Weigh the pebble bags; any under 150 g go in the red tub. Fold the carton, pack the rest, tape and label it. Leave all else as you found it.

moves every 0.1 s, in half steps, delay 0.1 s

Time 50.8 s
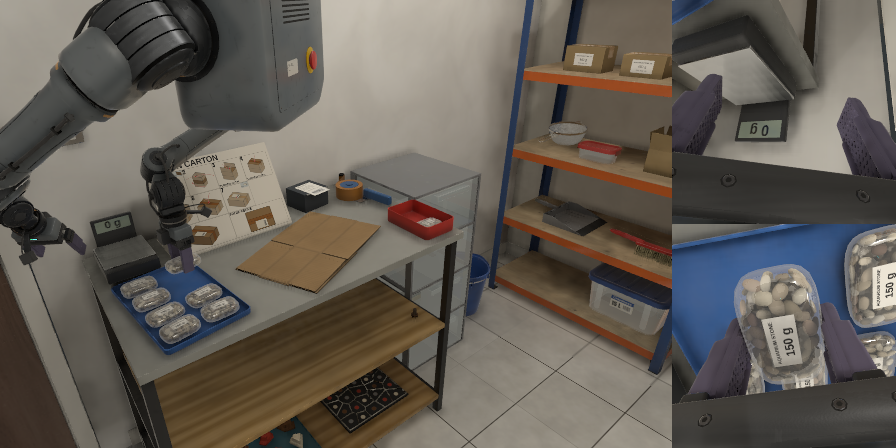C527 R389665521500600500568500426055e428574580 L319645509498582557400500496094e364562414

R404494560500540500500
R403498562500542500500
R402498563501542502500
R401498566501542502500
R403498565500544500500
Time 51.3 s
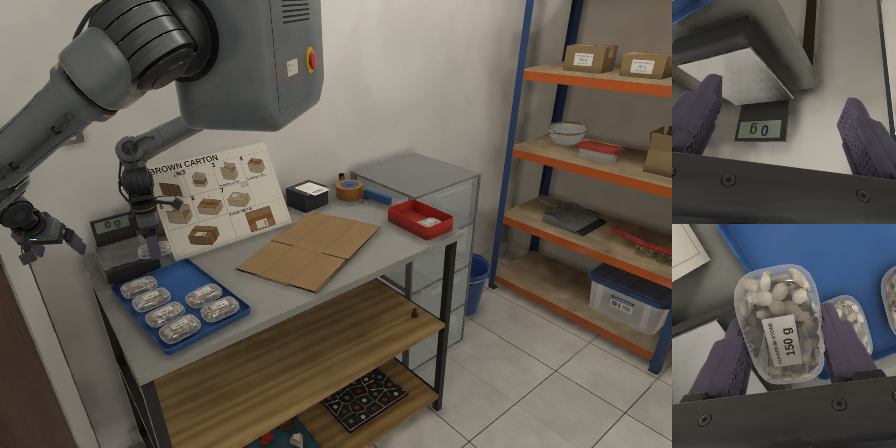C527 R363664537500600500535500406055e420570577 L319645509498582557400500496094e364562414

R408504558501540502500
R422518549501532502500
R449530533501522502500
R478536515503510501500
R498532505
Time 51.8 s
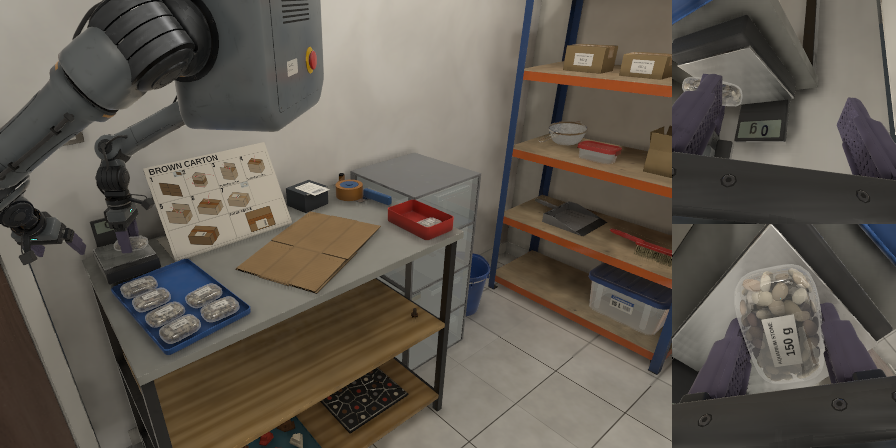C527 R341667552500600499502499400055e406565564 L319645509498582557400500496094e364562414

hold
R501502502
hold
hold
R499500498500500500521
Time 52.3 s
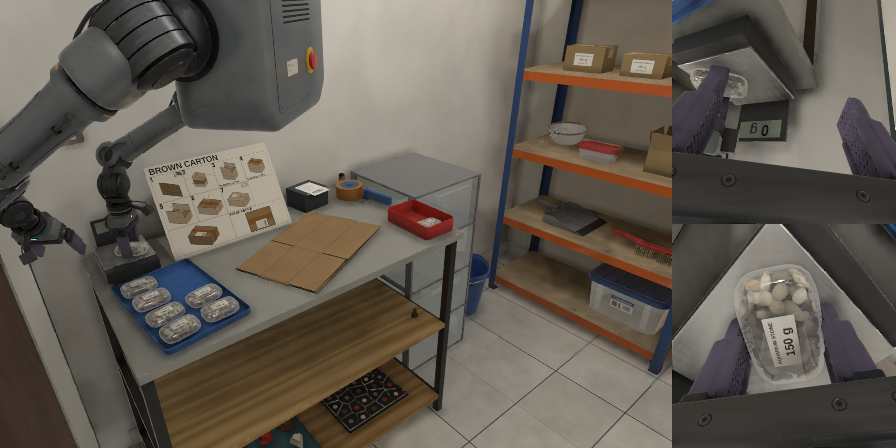C527 R341672552500600500501500400055e404565560 L319645509498582557400500496094e364562414

R500500500
hold
hold
hold
hold
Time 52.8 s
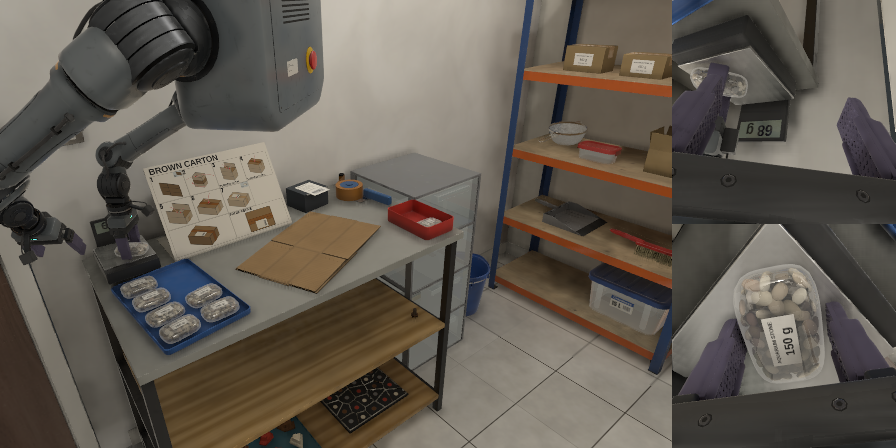C527 R341672552500600500501500400072e404565560 L319645509498582557400500496094e364562414

hold
hold
hold
hold
hold
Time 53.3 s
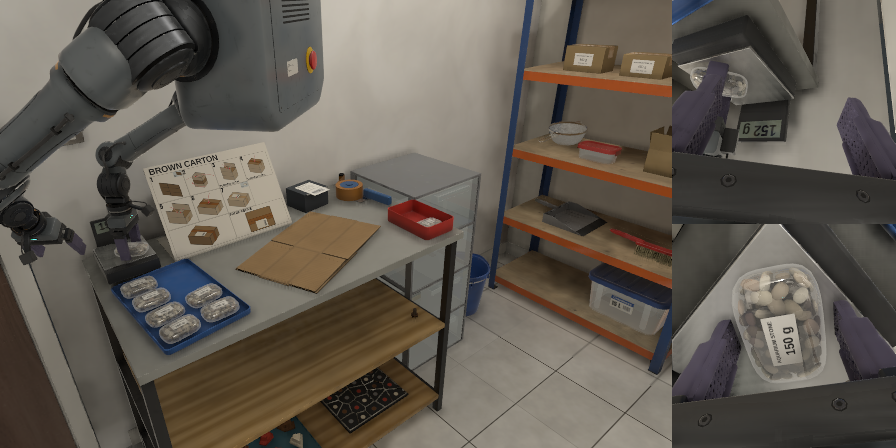C527 R341672552500600500501500400076e404565560 L319645509498582557400500496094e364562414

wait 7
R500500500500500500464
hold
hold
hold
hold
hold
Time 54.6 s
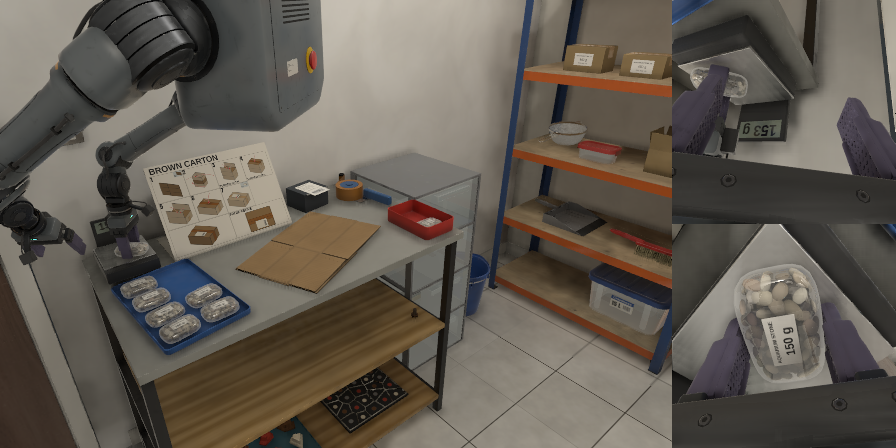C527 R341672552500600500501500400055e404565560 L319645509498582557400500496094e364562414

R505486496500498500500
R513458489500494500500
R534452479500484500500e533498564
R565470460499470498500
R589492441499462498500
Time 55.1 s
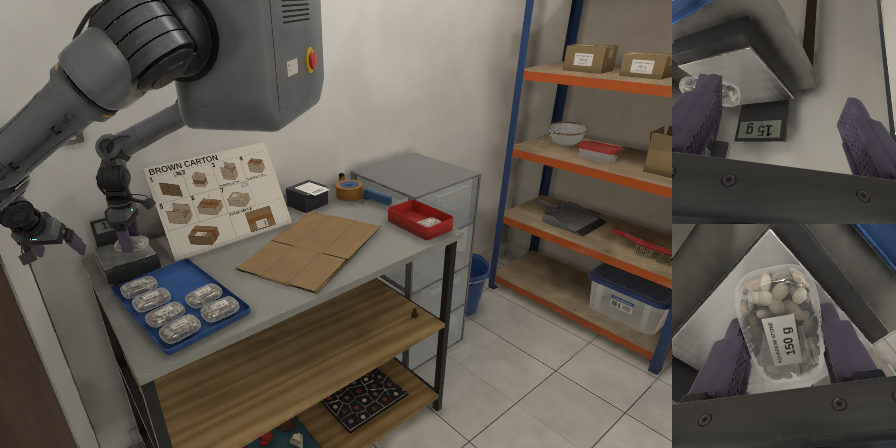C527 R344665550499600501508501400055e409565569 L319645509498582557400500496094e364562414

R599500434497460499500
R599500434499458498500
R596498436500456500500
R596500436500456500500
R598500437499458498500e525512510
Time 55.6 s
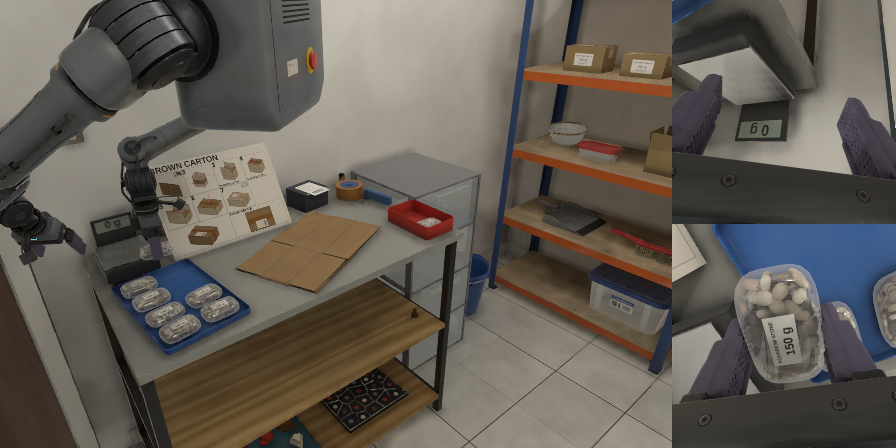C527 R370663532500600500546501411055e423571579 L319645509498582557400500496094e364562414

R588510442499462498500e519512502
R565526455500470500500
R542546471500482500500
R518566487500492500500
R505568497
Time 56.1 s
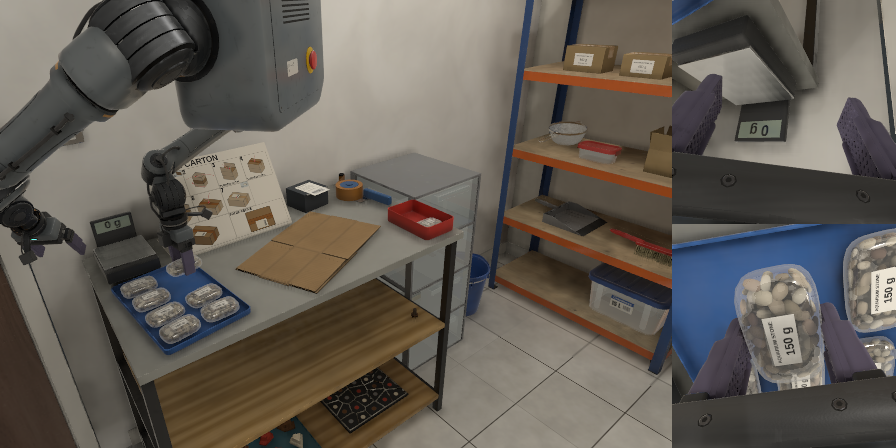C527 R391669519500600501571500429055e429575578 L319645509498582557400500496094e364562414

R500552500
R500532500
R498512501
hold
hold
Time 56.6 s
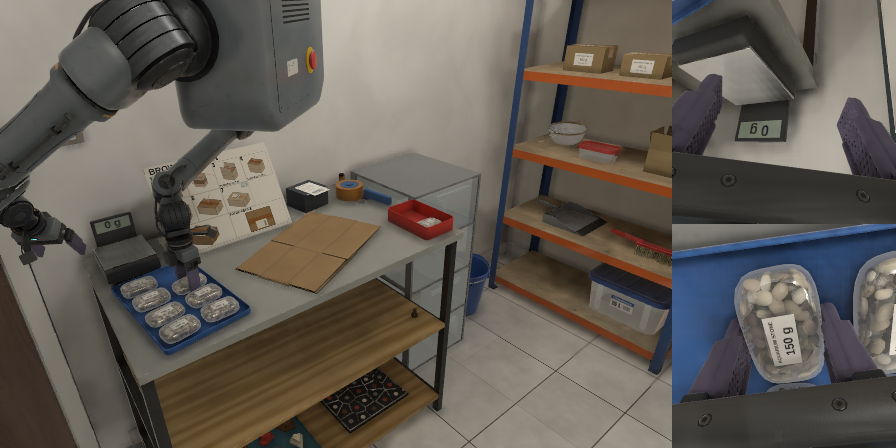C527 R392682518500600500572500430055e430579575 L319645509498582557400500496094e364562414

R500500500
R500500500500500500521
hold
hold
hold
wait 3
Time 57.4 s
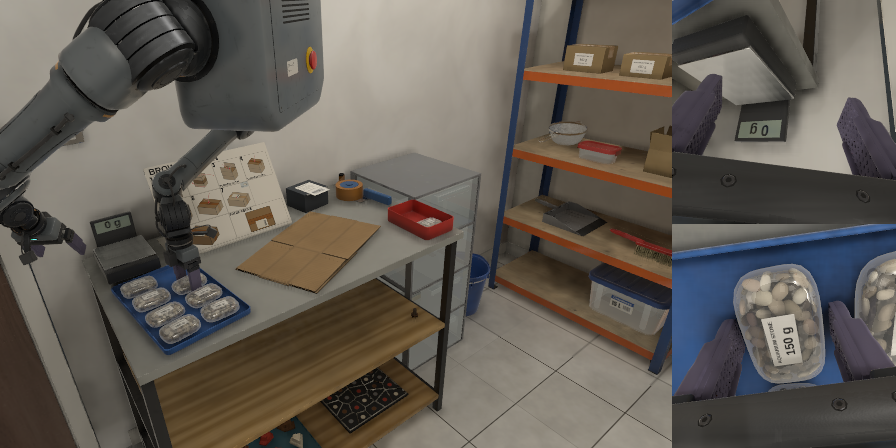C527 R392682518500600500571500430076e430579575 L319645509498582557400500496094e364562414

hold
R500482500
R500450500
R505438496500510500500
R518452487499524498500e503496507
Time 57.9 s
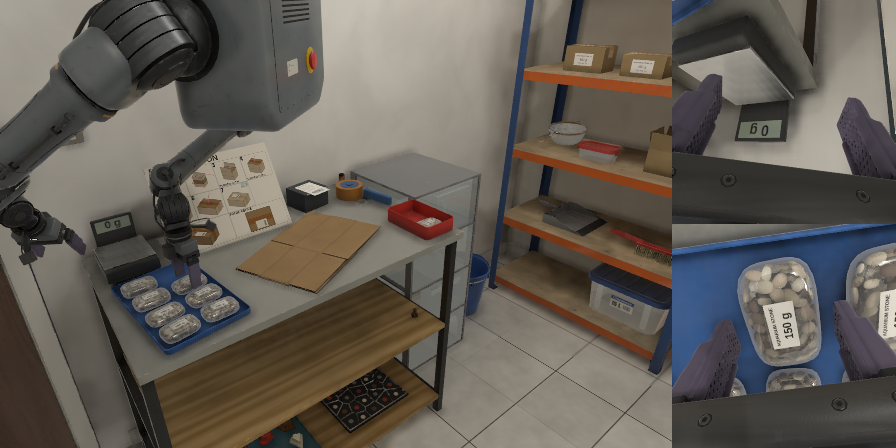C527 R392675518500600500571500429076e430578577 L319645509498582557400500496094e364562414

R532476478499540498500e511508499
R541492469500554500500
R548502466500562500500
R550504465500564500500
R548504466500562500500
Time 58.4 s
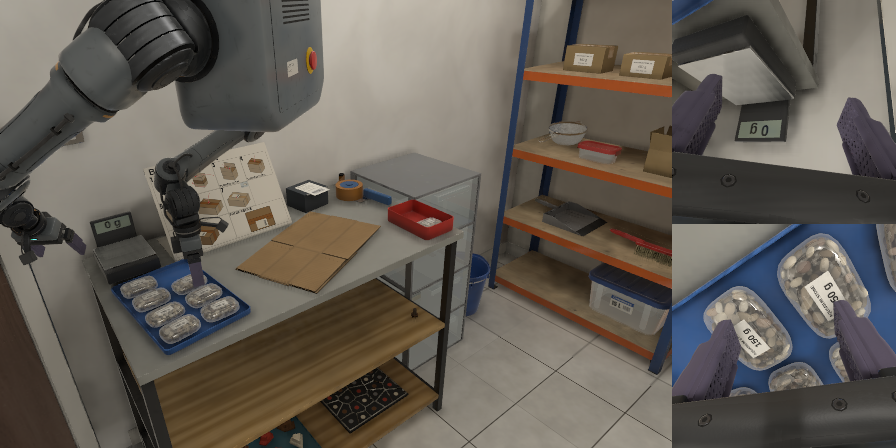C527 R402670511500600500531500405076e436581576 L319645509498582557400500496094e364562414

R546504467500562500500
R536504474500550500500
R518502487500524500500
hold
hold
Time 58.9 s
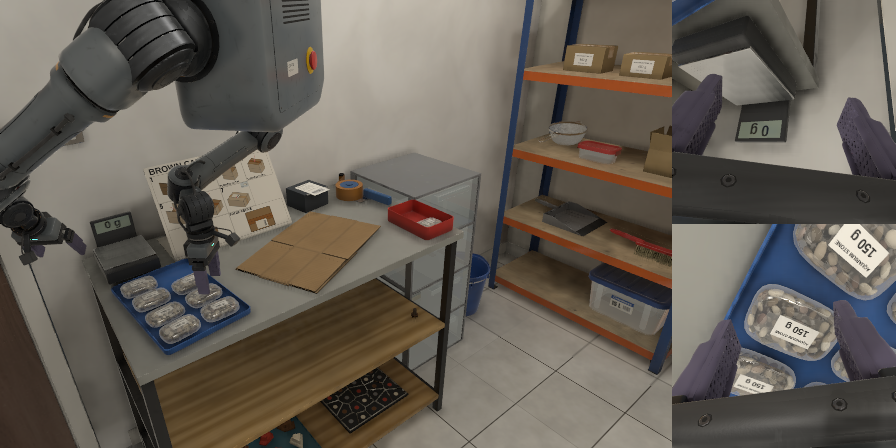C527 R411671504500600500490500400076e445588571 L319645509498582557400500496094e364562414

hold
R495500498500474500500
R490500498500448500500e465486501
R488500497500440500500
R488500497500442500500
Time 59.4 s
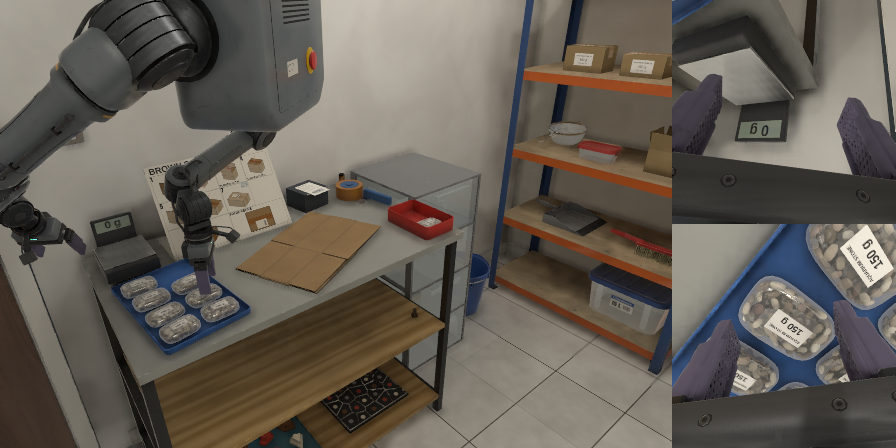C527 R409671504500600500516500401076e441586572 L319645509498582557400500496094e364562414

R490500498502442499500
R489500496502440499500
R487500495499440498500
R489500496499446498500
R496500500500468500500
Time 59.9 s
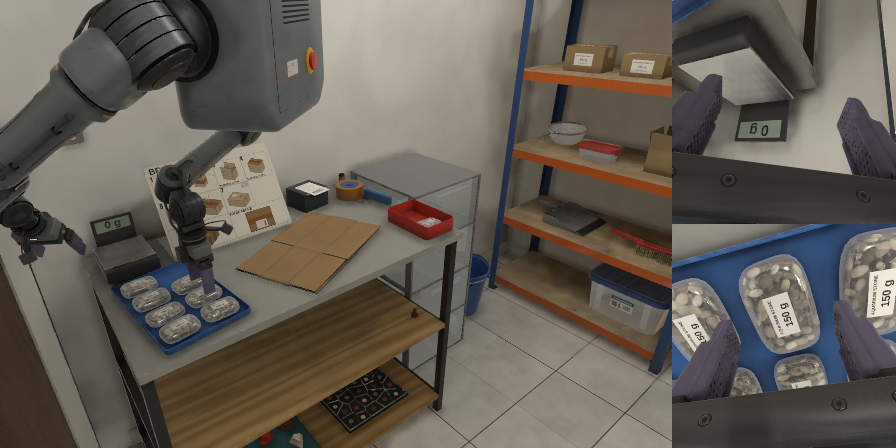C527 R406671503500600500567500426076e432583571 L319645509498582557400500496094e364562414

hold
hold
R500500500500500500500
hold
R500504500
R500522500
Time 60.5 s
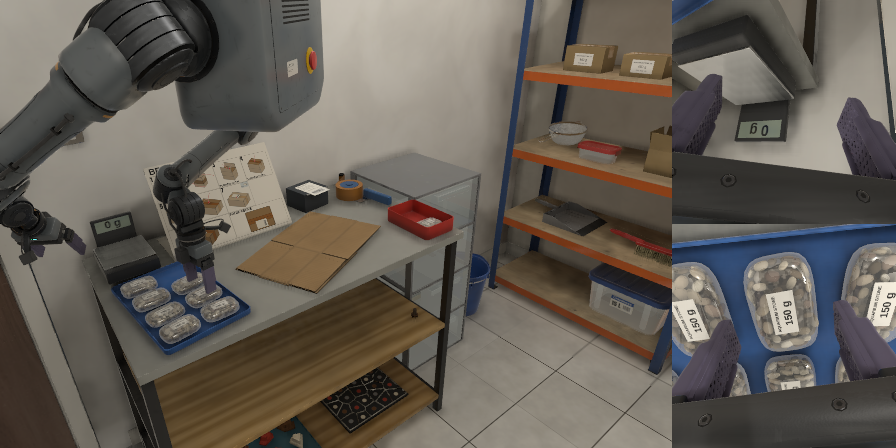C527 R406671503500600500574500432076e431582571 L319645509498582557400500496094e364562414

R500540500e500502496
R502548499
R499546498
R502528499
hold
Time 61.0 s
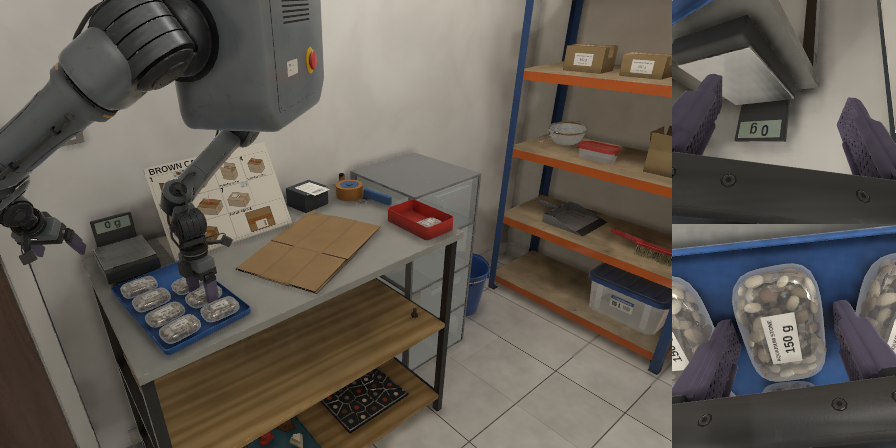C527 R406682503501600500574500432076e431583569 L319645509498582557400500496094e364562414

hold
hold
R500500500500500500464
hold
hold
hold
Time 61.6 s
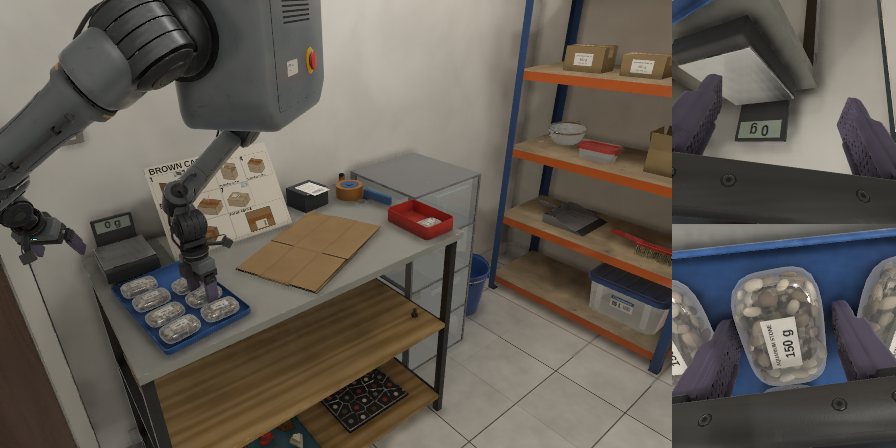C527 R406682503500600500574500432066e431583569 L319645509498582557400500496094e364562414

hold
hold
R499494498
R499462498
R498428501
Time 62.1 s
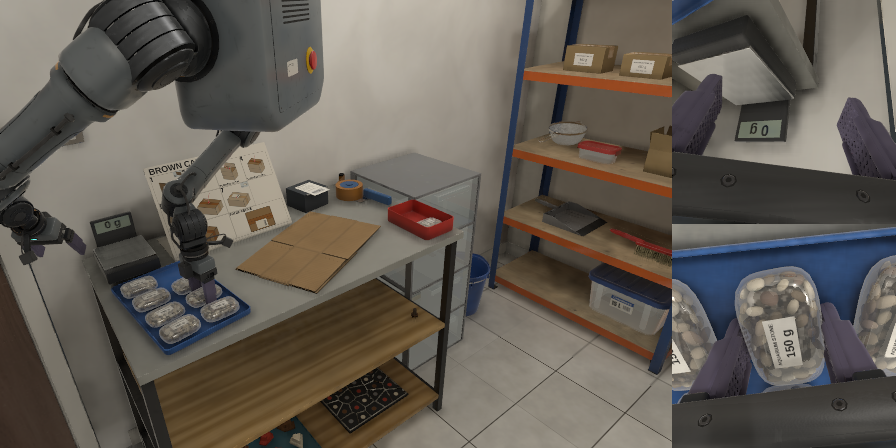C527 R406681503500600500574500432055e431583569 L319645509498582557400500496094e364562414

R489420510500504500500
R474432519500510500500e469472519
R447458541502518499500e459460525
R419480562502528499500e472464525
R405494570500534500500e484470521
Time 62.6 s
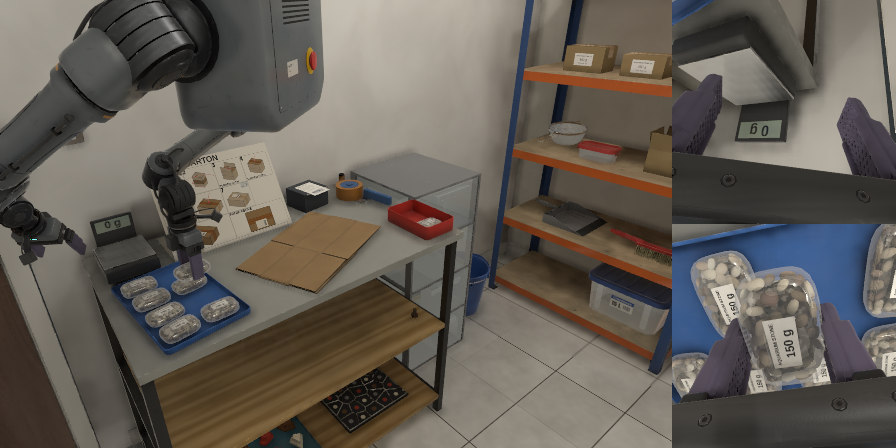C527 R397664510500600500566500425055e426577575 L319645509498582557400500496094e364562414

R402498574500536500500e484474517
R401498575500536500500
R398498574500534500500
R398498574501534502500
R401498575501536502500
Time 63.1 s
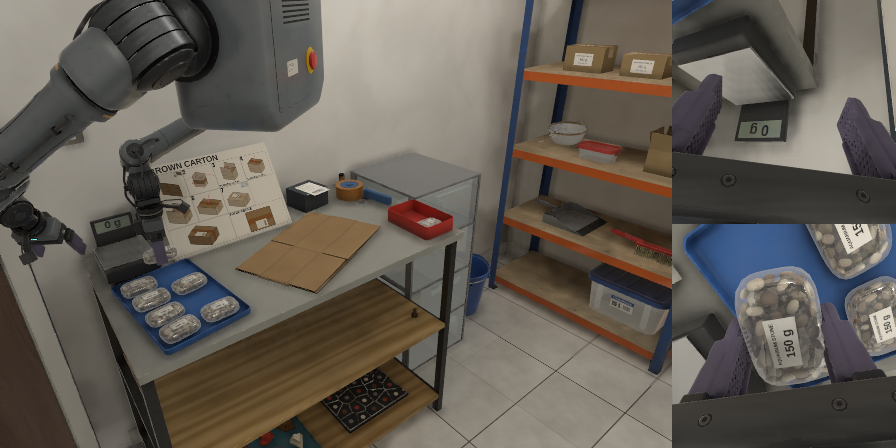C527 R370664530501600500537500407055e421570578 L319645509498582557400500496094e364562414

R402500577501536502500
R402500572501534502500
R412506565501530502500
R428518553500524500500
R459532531500514500500
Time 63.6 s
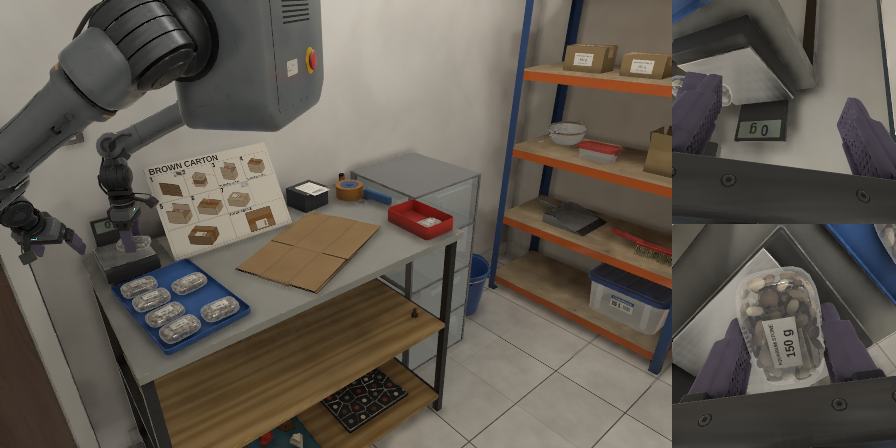C527 R344665550500600500506500400055e409565570 L319645509497582557400500496094e364562414

R486540509
R501528502
R500510500501500502500
hold
hold
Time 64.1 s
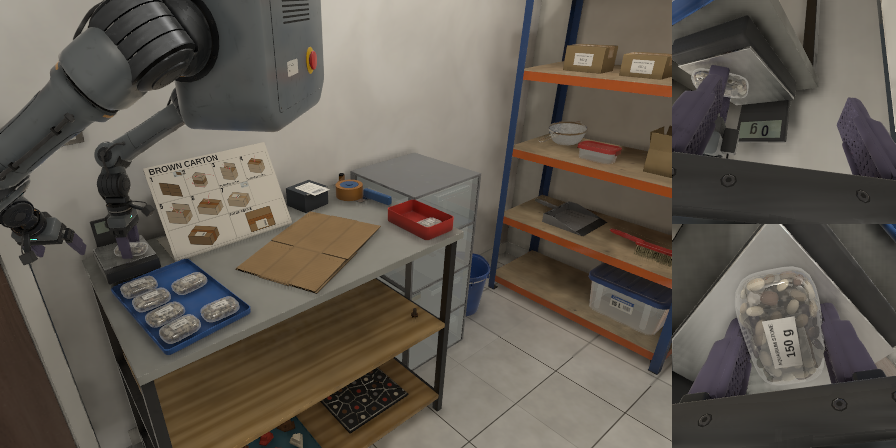C527 R340672552500600500502500400055e404564560 L319645509498582557400500496094e364562414

hold
hold
R500500500500500500521
hold
hold
hold
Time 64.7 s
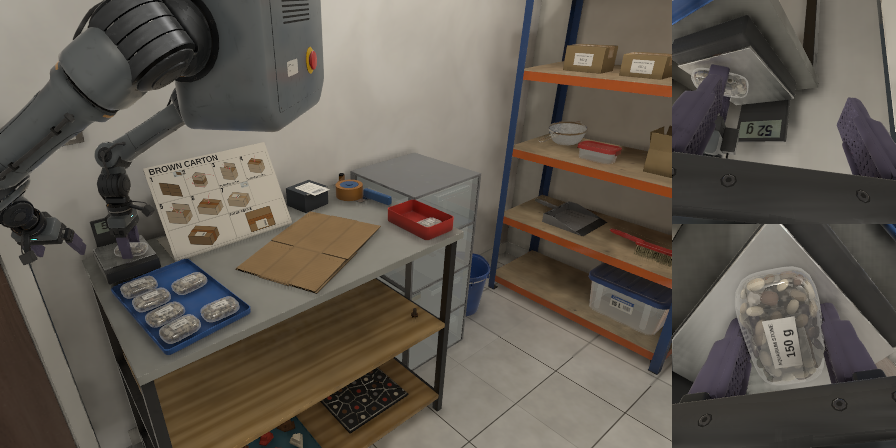C527 R341672552500600500502500400055e404565560 L319645509498582557400500496094e364562414

hold
hold
hold
hold
hold
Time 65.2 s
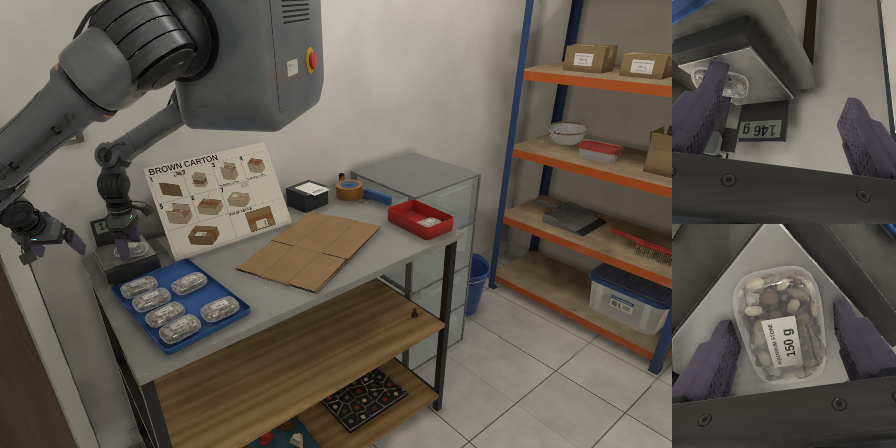C527 R340672552500600500502500400076e404564560 L319645509498582557400500496094e364562414

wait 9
R500500500500500500464
hold
hold
hold
hold
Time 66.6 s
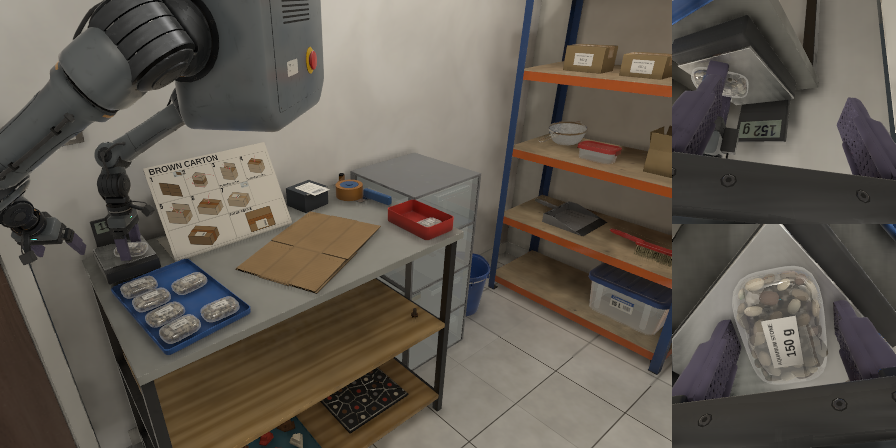C527 R340672552500600500502500400076e404564560 L319645509498582557400500496094e364562414

hold
hold
hold
R505486496
R514460489500496500500
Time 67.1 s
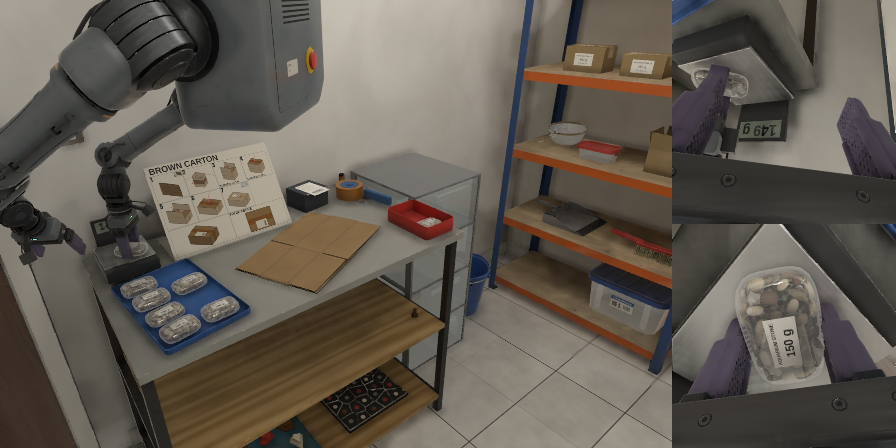C527 R340672552500600500502500400055e404564560 L319645509498582557400500496094e364562414

R535450476500486500500
R568470452499476498500
R591492431499468498500
R599500425500466500500
R599500425500466500500
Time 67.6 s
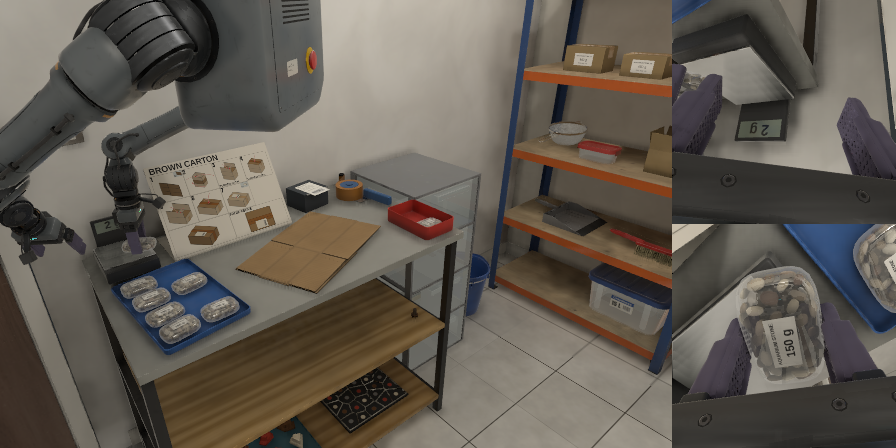C527 R354664542500600500519500402055e415567574 L319645509498582557400500496094e364562414

R599500425499464498500e531518514
R601500424499464498500e525516506
R599500425500464500500e523518498
R599500425499464498500
R599500425499464498500
